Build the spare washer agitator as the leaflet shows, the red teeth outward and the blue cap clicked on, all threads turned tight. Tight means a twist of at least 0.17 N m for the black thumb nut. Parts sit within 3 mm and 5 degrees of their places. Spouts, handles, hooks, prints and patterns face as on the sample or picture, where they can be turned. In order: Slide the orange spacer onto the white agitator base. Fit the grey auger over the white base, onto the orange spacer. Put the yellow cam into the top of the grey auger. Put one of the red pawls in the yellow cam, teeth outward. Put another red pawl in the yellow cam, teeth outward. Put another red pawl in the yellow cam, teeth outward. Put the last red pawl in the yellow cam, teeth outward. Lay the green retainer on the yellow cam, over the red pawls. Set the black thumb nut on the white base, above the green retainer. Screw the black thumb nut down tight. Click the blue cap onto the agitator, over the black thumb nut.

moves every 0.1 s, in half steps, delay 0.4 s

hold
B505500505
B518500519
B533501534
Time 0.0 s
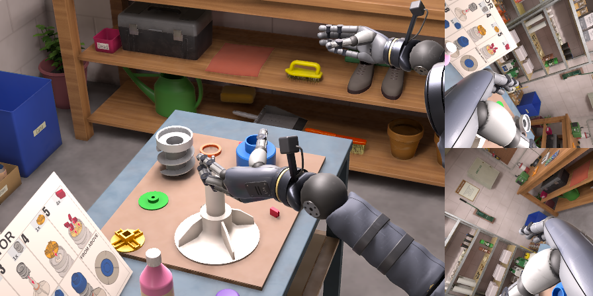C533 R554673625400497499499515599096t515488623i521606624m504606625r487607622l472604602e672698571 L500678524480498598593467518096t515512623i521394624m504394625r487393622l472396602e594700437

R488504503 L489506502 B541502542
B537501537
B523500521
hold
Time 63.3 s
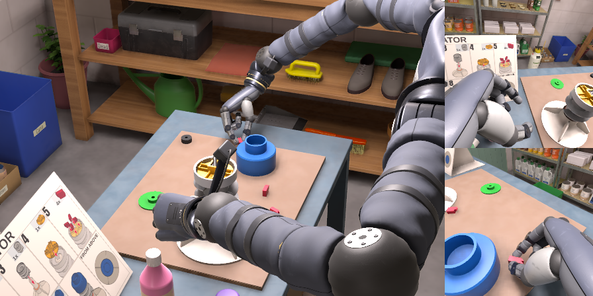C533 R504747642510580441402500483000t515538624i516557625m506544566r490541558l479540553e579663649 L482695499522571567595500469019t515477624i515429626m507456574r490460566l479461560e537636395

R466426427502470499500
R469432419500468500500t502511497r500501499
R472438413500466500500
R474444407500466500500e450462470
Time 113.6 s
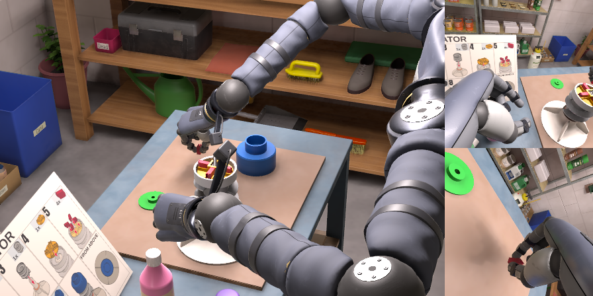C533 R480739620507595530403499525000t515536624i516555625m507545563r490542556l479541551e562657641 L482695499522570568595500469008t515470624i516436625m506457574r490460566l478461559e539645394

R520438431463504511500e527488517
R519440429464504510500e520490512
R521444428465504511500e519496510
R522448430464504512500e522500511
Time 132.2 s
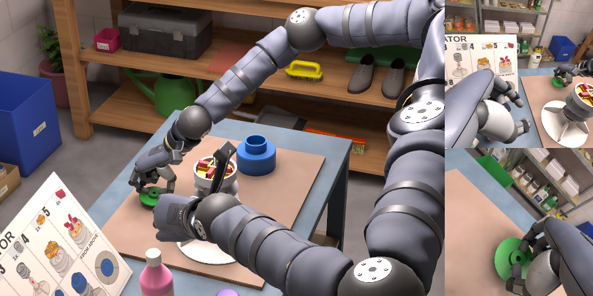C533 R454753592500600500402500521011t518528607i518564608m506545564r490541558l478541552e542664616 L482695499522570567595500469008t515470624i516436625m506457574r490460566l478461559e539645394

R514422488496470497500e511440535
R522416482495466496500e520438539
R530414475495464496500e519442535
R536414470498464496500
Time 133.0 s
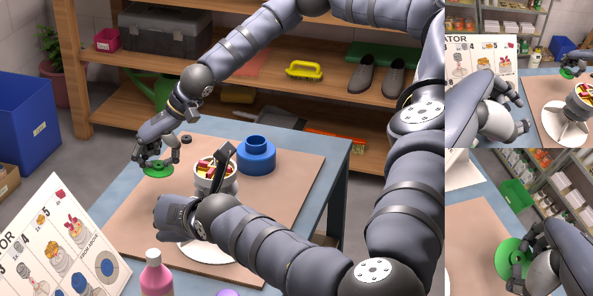C533 R460729587503600497401503488011t518528607i518564608m506545564r490541558l478541552e546649626 L482695499522570567595500469008t515470624i516436625m506457574r490460566l478461559e539645394

R557436450502464495500
R556444448503464496500
R555454446503464496500
R554464449503466496500
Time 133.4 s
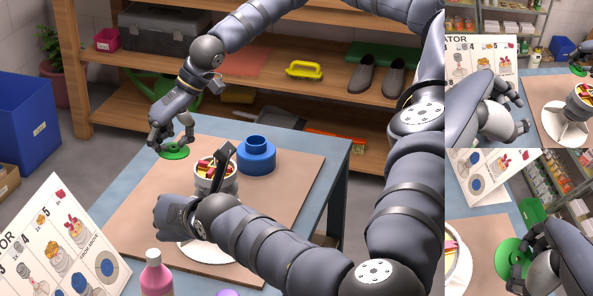C533 R470713578506600499408505462011t518528607i518564608m506545564r490541558l478541552e551639632 L482695499522570568595500469008t515470624i516436625m506457574r490460566l478461559e540645394

R547480453504470498500e497486495
R539492459504474498500e493490490
R528504467503478496500
R519514476503484496500
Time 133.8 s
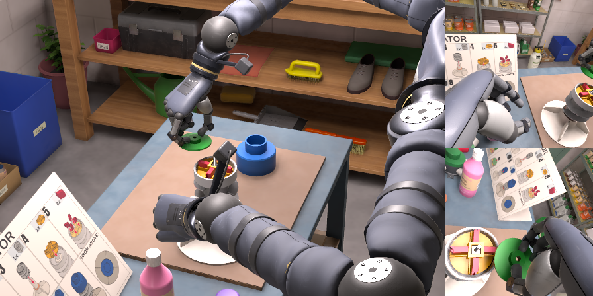C533 R484701566508600504423509437011t518528607i518564608m506545564r490541558l478541552e554633634 L482695499522570568595500469008t515470624i516436625m506457574r490460566l478461559e539645394

R510514485502490499500
R505510493502494499500
hold
R500502500
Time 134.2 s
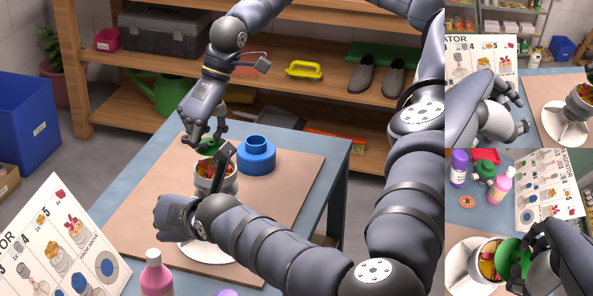C533 R490700560509599507434511426011t518528607i518564608m506545564r490541558l478541552e553631633 L482695499522570568595500469008t515470624i516436625m506457574r490460566l478461559e539645394

hold
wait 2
R501502502
R501504502
R501506502
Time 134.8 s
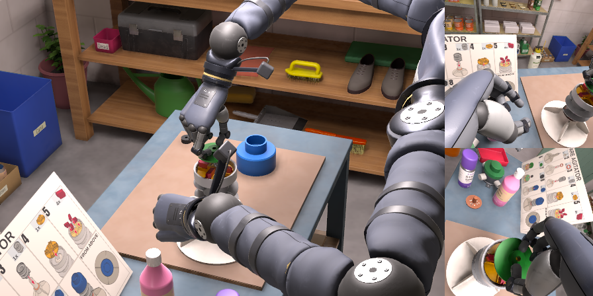C533 R491702558509599509437512424011t518528607i518564608m506545564r490541558l478541552e551633632 L482695499522570567595500469008t515470624i516436625m506457574r490460566l478461559e539645394

R500508500
R500508500t499503497i500496499r500501499
R500510500
R500510500
R500512500
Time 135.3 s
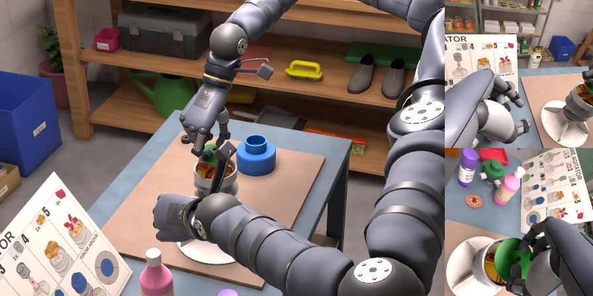C533 R491703558509599509437512424011t518528607i518564608m506545564r490541558l478541552e551633632 L482695499522570567595500469008t515470624i516436625m506457574r490460566l478461559e539645394

R500512500
R500514500
R500512500
R500510500
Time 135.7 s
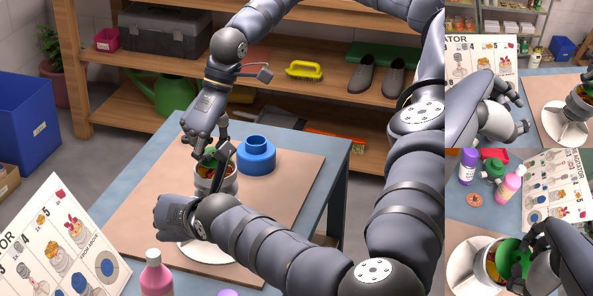C533 R491706558509599509437512424010t517529606i517564609m506545564r490542557l478541552e551635632 L482695499522570567595500469008t515470624i516436625m506457574r490460566l478461559e539645394

R500506500
hold
hold
Rt500502499i501496499
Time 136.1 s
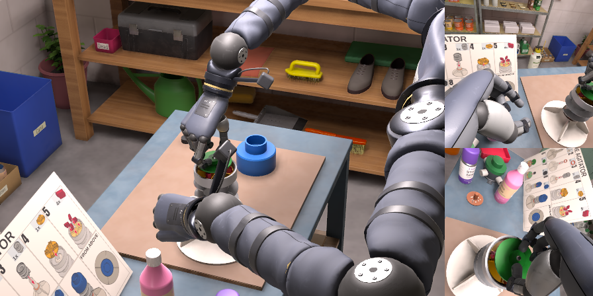C533 R491708558509599508437512424010t517529606i517564609m506545564r490542557l478541552e551636632 L482695499522570567595500469008t515470624i516436625m506457574r490460566l478461559e539645394

Rt500501500i500499500
Rt500499500i500501500
Rt500497500i500502500
Rt500496501i500504500
Rt499494500i499506499m500500501r500500501l500500501
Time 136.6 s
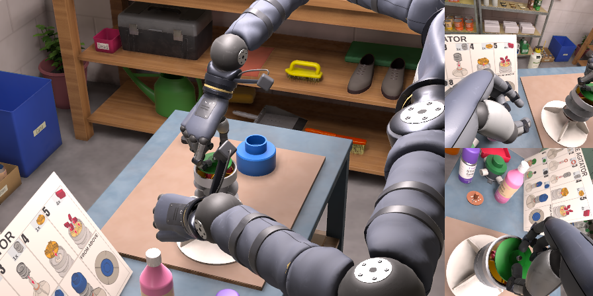C533 R491709558509599508437512424010t517529606i518564609m506545564r490542557l478541552e551636632 L482695499522570567595500469008t515470624i516436625m506457574r490460566l478461559e539645394

Rt499494500i499507499m500499505r500499504
Rm500499507l501497503
Rm500499507l501498504
Rm500500505r500500502l500499502
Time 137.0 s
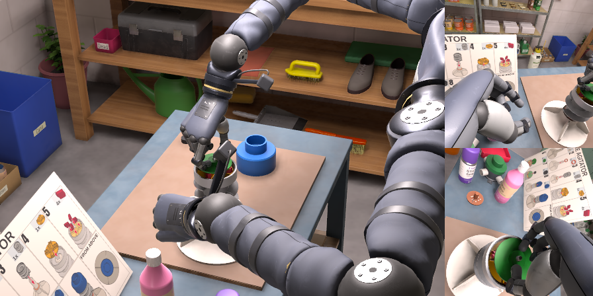C533 R491709558509599508437512424014t517526607i517566609m506545564r490542557l478541552e551636632 L482695499522570567595500469008t515470624i516436625m506457574r490460566l478461559e539645394

Rr500500502l500500502
R500496500r500500502l500500502
R500490500r500500502
R500482500r500500502l501500502
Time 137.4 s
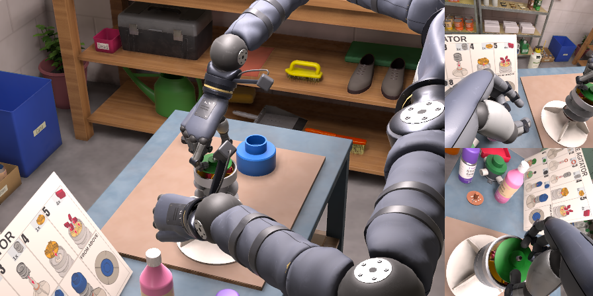C533 R491709558509599509437512424023t516521607i516573608m506543572r490541561l479539556e551636632 L482695499522570567595500469008t515470624i516436625m506457574r490460566l478461559e539645394

R500474500r500500502e502482499
R499468498e501478497
R499466498r500499501l500500501
R499472498r500499501
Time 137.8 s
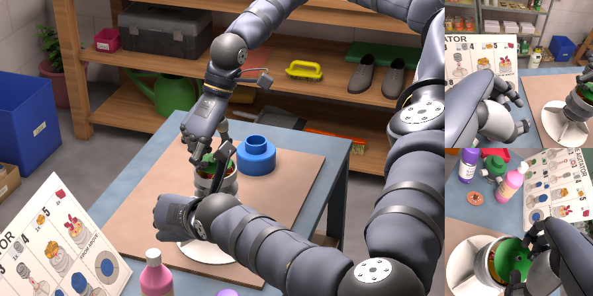C533 R491707558509599509437512424023t516520607i516573608m506543574r490541564l478539558e551635632 L482695499522570567595500469008t515470624i516436625m506457574r490460566l478461559e539645394

R498478501
hold
R500496500
hold
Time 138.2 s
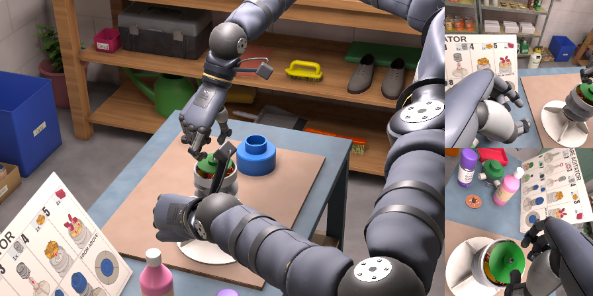C533 R490701558509599508437512424023t516520607i516573608m506543574r490541566l479539559e551632632 L482695499522570568595500469008t515470624i516436625m506457574r490460566l478461559e539645394

hold
Rt501500501i500501502m500500501
Rt501495508i500508510m499501512
Rt503484515i501520516m499514535
Rt500474515i505527513m499537547
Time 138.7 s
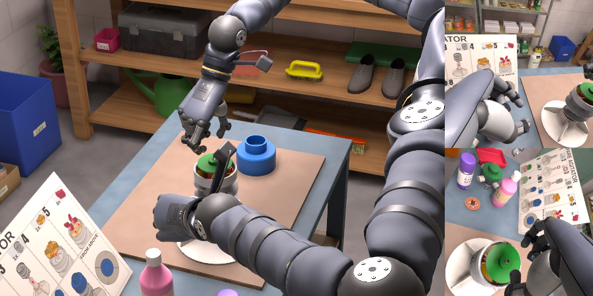C533 R490699558509599509437512424023t516520607i516573608m506543574r490540566l479539560e552631632 L482695499522570567595500469008t515470624i516436625m506457574r490460566l478461559e539645394

Rt499475509i507522506m501557537
Rt499484502i505511501m501549517
Rt498493499i503504500m501528502
Rt498497499m501511499
hold
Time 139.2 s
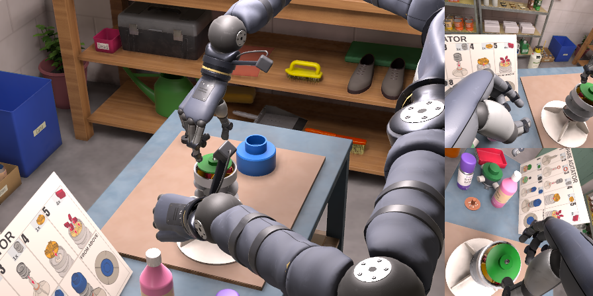C533 R490699558509599509437512424055t518505622i518594624m505556609r490540566l479539560e552631632 L482695499522570567595500469008t515470624i516436625m506457574r490460566l478461559e539645394

R499500503t499509501i500493501m500495500
R498502513500504500500t500516501i500484501m500488500
R494502528498510501500t500515501i500485501m500488500
R488506554498518501500t500512500i500488500m500488500
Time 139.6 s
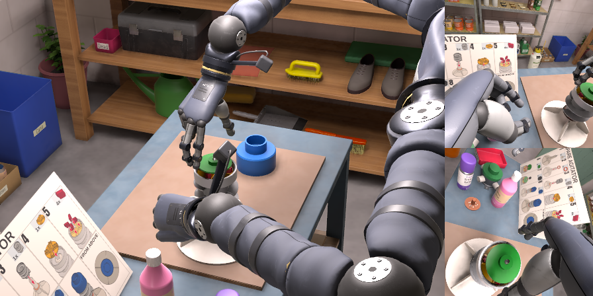C533 R490699558509599509437512424096t516489623i523606624m506606625r490540566l479539560e552631632 L482695499522570567595500469008t515470624i516436625m506457574r490460566l478461559e539645394

R484512576499526503500t500513500i500488500m500488500
R479518593497532504500t500514500i500488500m500488500e538502534
R478524600497536504500t500511500i500488500m500488500
R477528602499538503500t500503500i500495500m500489500
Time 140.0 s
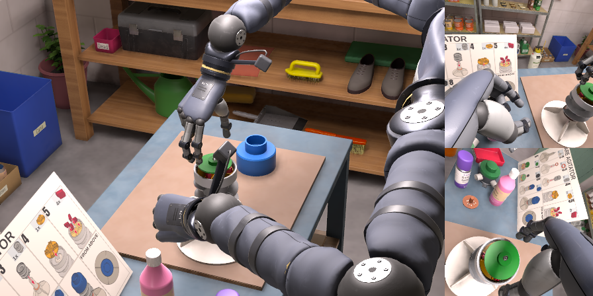C533 R489699561509599508434512426076t515503624i523591625m506596625r490540566l479539560e553631633 L482695498522570568595500469008t515470624i516436625m506457574r490460566l478461559e539645394

R479532602499536503500t500502500i500496500m500495500
R479534602499536503500t500499500m500499500
R481538601499536503500t500505499i500496499m500499499r500500498l500500498e525516518
R480540599499536503500t500502500i500499500m500498500r500501500l501500500e518514513
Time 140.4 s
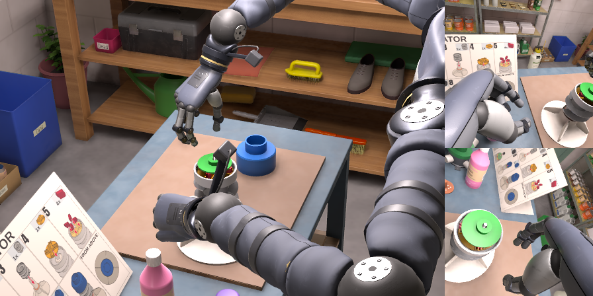C533 R485703579508600504419509442047t515517625i523577626m506581626r490540566l479539560e561633640 L482695499522570568595500469008t515470624i516436625m506457574r490460566l478461559e539645394

R481542598499536503500t500503500i500498500m500497500r500500499e515516510
R481546598499536503500t500499500i500501500m500501500r500500501l500500501
R480548596500536504500m500499500
R482548595502536504500
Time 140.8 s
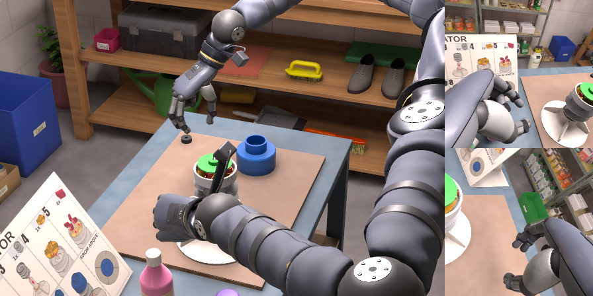C533 R480711603507600501405507469039t515520624i523572625m506575625r490540565l478539559e568638646 L482695499522570567595500469008t515470624i516436625m506457574r490460566l478461559e539645394

R483552592502536504500m500499500
R484556590502536504500e487530493
R485558587502534504500e483528489
R486556580502532504500
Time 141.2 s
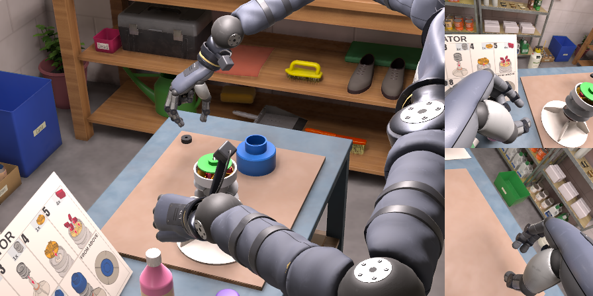C533 R476721624505600498400505495038t515520624i523573625m506574625r490540566l478539560e569643647 L482695499522570567595500469008t515470624i516436625m506457574r490460566l478461559e539645394

R487556570502530504500
R491550557504526503500
R494540539504520503500
R497528524504514503500
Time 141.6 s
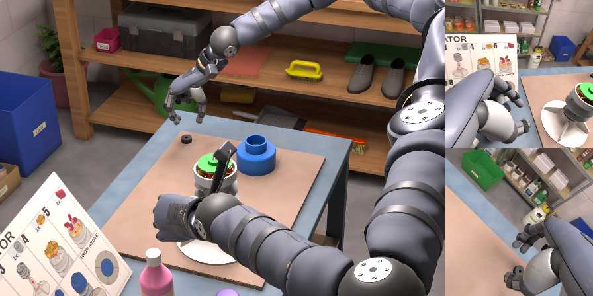C533 R473732641503600498402503518038t515520624i523573625m506573625r490540566l478539560e567648646 L482695499522571567595500469008t515470624i516436625m506457574r490460566l478461559e539645394

R498518513503508501500
R498506505
hold
R500500500
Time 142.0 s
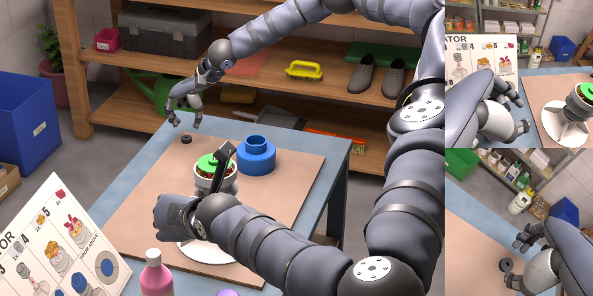C533 R471743654501600499407501538038t515520624i523573625m506573625r490540566l478539560e563656642 L482695499522571567595500469008t515470624i516436625m506457574r490460566l478461559e539644394

hold
hold
R500504500
R500512500
R500520500
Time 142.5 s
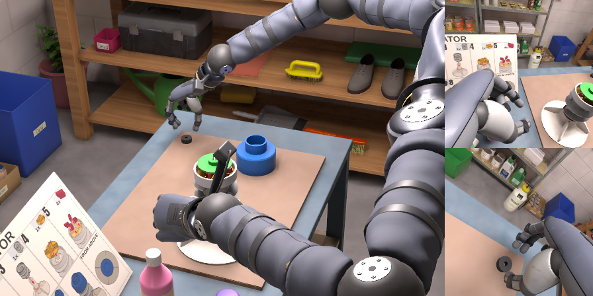C533 R470745655500600500408500540038t515520624i523573625m506573625r490540566l478539560e563657641 L482695499522570567595500469008t515470624i516436625m506457574r490460566l478461559e539644394

R500524500
R500526500
R500524500
R500518500
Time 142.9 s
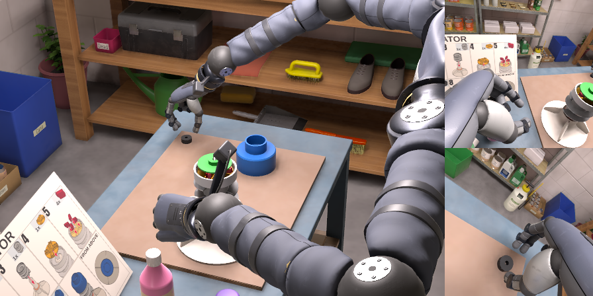C533 R470747655500600500408500540038t515520624i523573625m506573625r490540566l478539560e562659641 L482695499522570567595500469008t515470624i516436625m506457574r490460566l478461559e539644394

R500514500
R501510502
hold
R500502500
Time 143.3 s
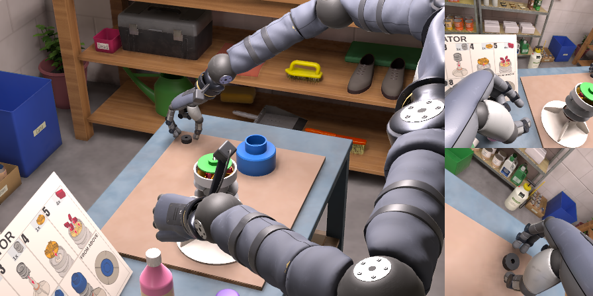C533 R470752655500600500408500540038t515520624i523573625m506573625r490540566l478539560e561662639 L482695499522570567595500469008t515470624i516436625m506457574r490460566l478461559e539644394

hold
hold
Rm500499500
Rt500504500i500496500m500495500
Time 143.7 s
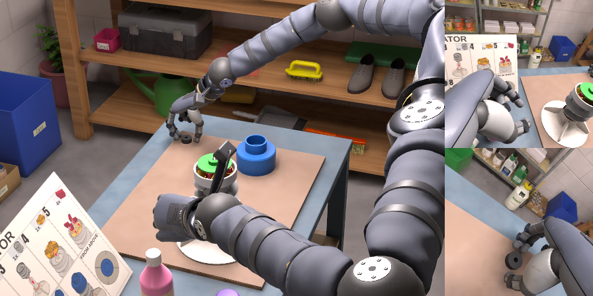C533 R470753655500600500408500540038t515520624i523573625m506573625r490540566l478539560e561663638 L482695499522570567595500469008t515470624i516436625m506457574r490460566l478461559e539644394

hold
Rt500504500m500495500
Rt500504500i500496500m500495500
Rm500495500
Rt500503500i500496500m500495500
Rt500504500i500496500m500495500
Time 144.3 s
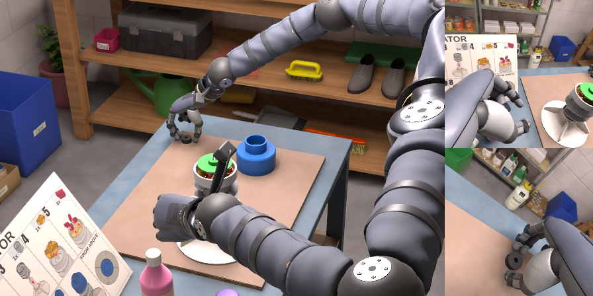C533 R470753655500600500408500540031t515523624i523570625m506569625r490540566l478539560e561663638 L482695499522570567595500469008t515470624i516436625m506457574r490460566l478461559e539644394

Rt500499500i500496500m500499500
Ri500496500
Ri500496500m500501499
Rt500501500i501500500m500499500
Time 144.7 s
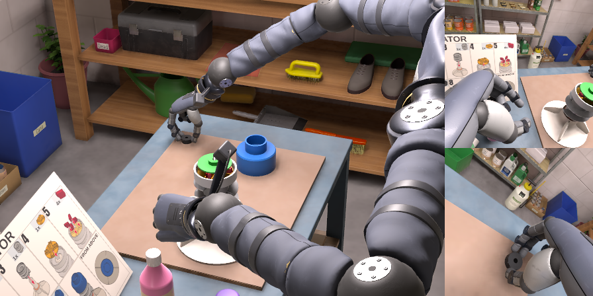C533 R470753655500600500408500540023t515526624i523565625m506563626r490540566l478539560e561663638 L482695499522570567595500469008t515470624i516436625m506457574r490460566l478461559e539644394

Rt500507499i500500499m500497499r500500499l501500499
Rr500500497l501500497
Rt500505499i499499500
Rt500505499i499497500m500497499r500500497l500500497
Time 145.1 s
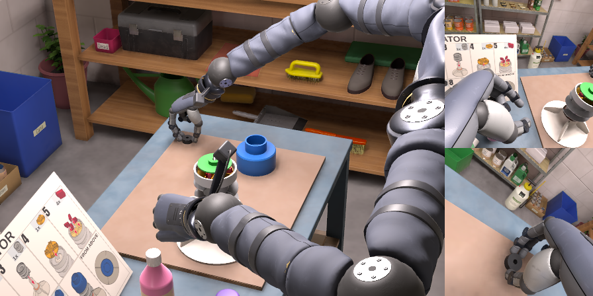C533 R470753655500600500408500540024t515524624i524562625m506563625r490540566l478539560e561663638 L482695499522570567595500469008t515470624i516436625m506457574r490460566l478461559e539644394

Rm500496499r500500497
Rt500506499i500496499l500501498
Rr500501497l500501498
Rt501507499
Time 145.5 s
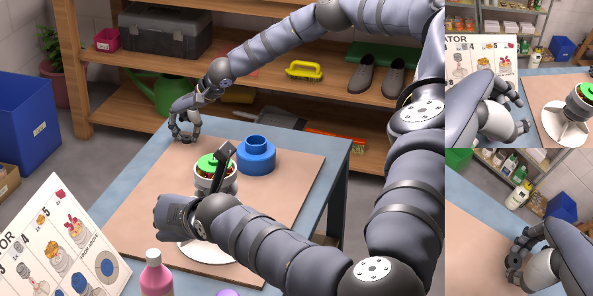C533 R470753655500600500408500540022t515526624i523563625m506563625r490540563l479539557e561663638 L482695499522570567595500469008t515470624i516436625m506457574r490460566l478461559e539644394

Rr500501498l500501498 Lt500502501i500497501m500500502
Rr500501498 Lt500511502i500486502m499499513
Lt500526502i502473502m498484536
Lt500535499i506466499m499454547
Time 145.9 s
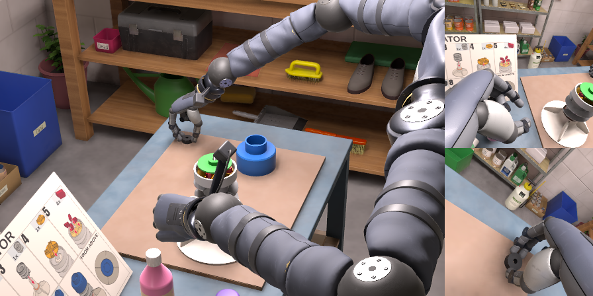C533 R470753655500600500408500540021t515526624i524562625m507562625r490541560l479540554e561663638 L482695499522570567595500469008t515470624i516436625m506457574r490460566l478461559e539644394

Lt500531497i505474497m499441536
Li506484496m502457514
Lm502476501
hold
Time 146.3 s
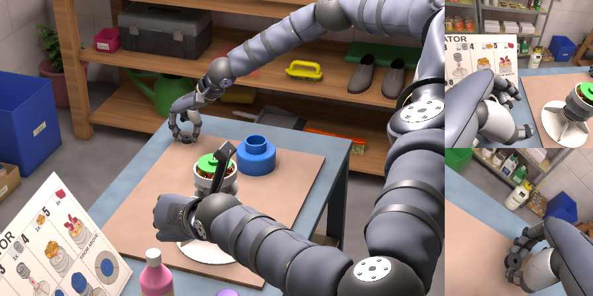C533 R470753655500600500408500540021t515526625i524562625m507562625r490542558l478541553e561663638 L482695499522570567595500469053t515493626i518410628m505442611r490460566l478461559e539644394

Li501496499
L501500502t500497501i501502500m500505500
R500498500 L501506506502498499500t500496501i500503500m500505500
R500492500i499497499r500501499l500500499 L502516517504498498500m500505500
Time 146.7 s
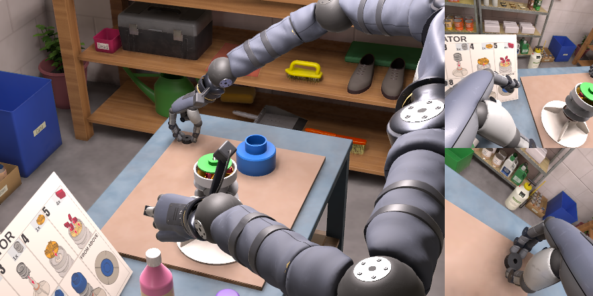C533 R470753655500600500408500540021t515526625i524562625m507562625r490542558l478541553e561663638 L482695499522570567595500469096t515512623i523398625m506395625r490460566l478461559e539644394

R502484499501496502500t501508498 L506532533506496499500t500494501i500499499m500505500
R501480497501492502500l500501499e506480511 L507546548508494498500t500495500i501497498
R501478493500484500500 L512552557508494498500i501496498
R502476486497478499500m500496498 L511552560508494498500t500499500i500493498
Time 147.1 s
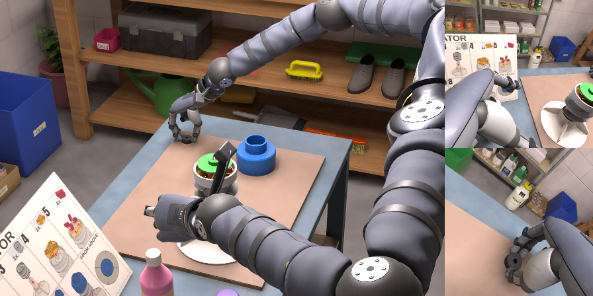C533 R470753655500600500408500540021t515526625i524562625m507562625r490542558l478541553e561663639 L482696500522570568595499470092t515508624i523404627m506399625r490460566l478461559e538645395

R504472482498474501500i499496499r499500499 L511554564508494498500e461570534
R507470474500470500500 L512562570508494498500i500497498
R508464464500464500500t500508498 L511568573508492498500i501499499
R510462454500462500500r500501499l500500499 L513568577509492500500i501499499
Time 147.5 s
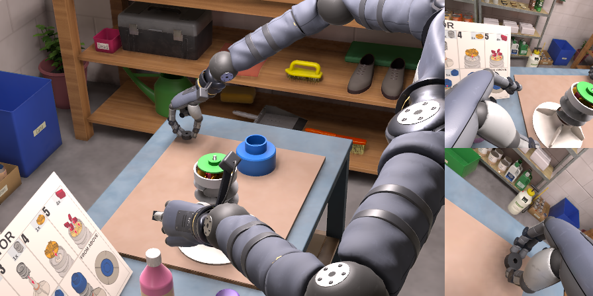C533 R471748654500600500405500530021t516527624i524563625m507562625r490543557l478542552e563660641 L484707512520565573597500474085t515503624i524404627m506403625r490460566l478461559e528652400

R511458449500462500500t501509498 L513566577509492500500i500497498
R513456443499462498500m499495498 L514564574508492498500i500496498
R515456438497464499500 L511556569508492498500t500499500i500492498m500501500
R517456433498464501500 L511548560509492500500t500495501i500494499m500503500r500500499l500500499
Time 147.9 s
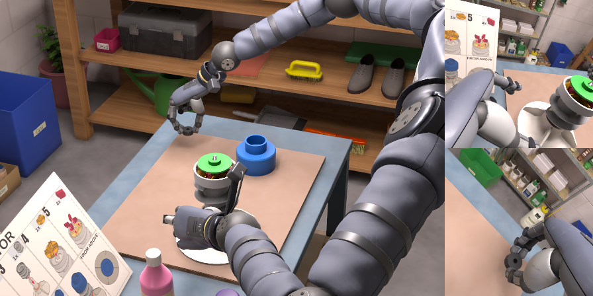C533 R472741646500600500400500505021t516527624i523562625m507562625r490543556l478542551e568657645 L487720528518560578598500478084t515503625i524405627m506403625r490460566l478461559e523673410

R516454431500462500500e511480508 L508538550506494499500t500491501i500497499m500505500r500500497l501500497
R516452426500462500500e503478505 L508530541t500491501i500501500e507540539
R515454422499462498500 L507524535503498501500t500504499i500499499m500497500r500500501l500500501e502530533
R517454421499464498500 L506522533i500502499e502526530
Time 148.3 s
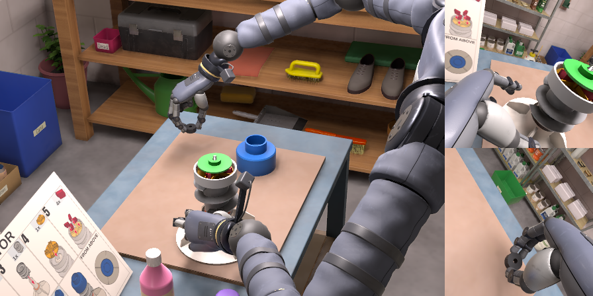C533 R475733635500600500402500482021t516527624i523563625m506562625r490543556l478542551e571655647 L489731541515555582599500483085t515503625i523402627m506403625r490460566l478461559e524689419

R518452418500464500500 L505518531500500500500i501500499e502524530
R518452418500464500500 L504516529i500502500m500499500e501520529
R519454416500462500500t499509498m500496499 L503516523
R518454414500462500500 L502510517
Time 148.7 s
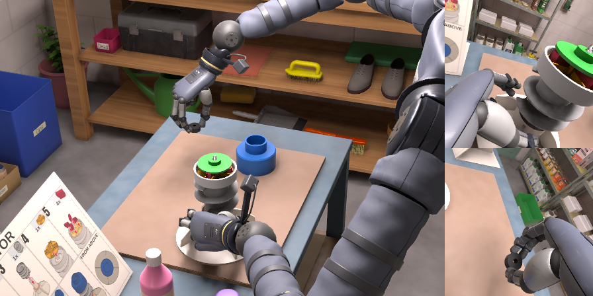C533 R479722617500600500412500452021t516527624i523563625m506562625r490543556l478542551e572650648 L490738551513552584599500485083t515500625i523401626m506404625r490460565l479461559e527701430

R519456411499464498500 L502506508i500501500
R519458411499464498500e471484484
R519458411500462500500e469484480
R519462411500462500500e467488476
